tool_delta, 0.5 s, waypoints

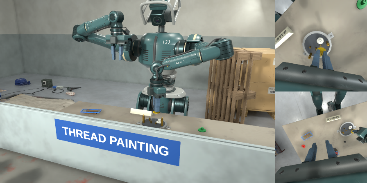R -111 162 1199, -1 100 0, 92 1 -39, 30. L 93 395 1033, 0 100 0, 32 -1 -95, 11. Base. Camera 492, 0 28 96, 100 0 0

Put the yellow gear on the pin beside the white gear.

R500500500499500500500 L499498506500500500489 B500500500
